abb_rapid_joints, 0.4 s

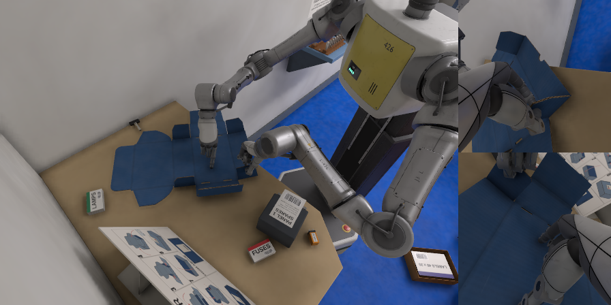R joints 37 27 -39 96 62 -71 -27, 623 -63 13, 0 -1 -100, 24 97 -1, 74, tips 9 -10 132, 15 113 134, 7 47 80, -11 44 71. L joints 39 42 -55 124 51 -70 -27, 535 79 62, 35 13 -93, 9 98 17, 0, tips 19 -44 122, 19 -58 124, 7 -48 68, -12 -47 60. Torso joints 762. Base. Camera 776 581 814, -21 -60 -77, -96 28 4
T_ROB_R: MoveAbsJ [37.3,27.2,-38.8,95.6,61.5,-71.4,-26.8], vmax, fine, tool0;
T_ROB_R: g_MoveTo 74.5;
T_ROB_R: Set_thumb [8.8,-10.3,132.3];
T_ROB_R: Set_index [14.8,113.4,133.6];
T_ROB_R: Set_middle [6.6,47.3,80.3];
T_ROB_R: Set_ring [-10.7,43.8,71.2];
T_ROB_L: MoveAbsJ [38.6,42.1,-54.5,124.1,51.1,-70.2,-26.8], vmax, fine, tool0;
T_ROB_L: g_MoveTo 0.0;
T_ROB_L: Set_thumb [18.7,-44.4,122.1];
T_ROB_L: Set_index [19.3,-58.2,123.5];
T_ROB_L: Set_middle [6.8,-48.3,67.9];
T_ROB_L: Set_ring [-11.5,-46.9,60.2];
Set_torso [761.8];
Set_base [0.0,0.0,0.0];

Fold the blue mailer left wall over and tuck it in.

T_ROB_R: MoveAbsJ [37.0,26.8,-39.1,94.3,61.7,-70.8,-27.8], vmax, fine, tool0;
T_ROB_R: g_MoveTo 59.3;
T_ROB_R: Set_thumb [9.7,-6.8,133.3];
T_ROB_R: Set_index [17.8,106.0,136.1];
T_ROB_R: Set_middle [6.6,47.4,80.7];
T_ROB_R: Set_ring [-10.7,43.8,71.3];
T_ROB_L: MoveAbsJ [45.8,39.0,-53.2,111.1,64.6,-71.8,-30.9], vmax, fine, tool0;
T_ROB_L: Set_thumb [19.7,-66.3,110.8];
T_ROB_L: Set_index [23.5,-38.2,109.7];
T_ROB_L: Set_middle [6.8,-48.1,67.7];
T_ROB_L: Set_ring [-11.6,-47.0,60.2];
Set_torso [761.0];
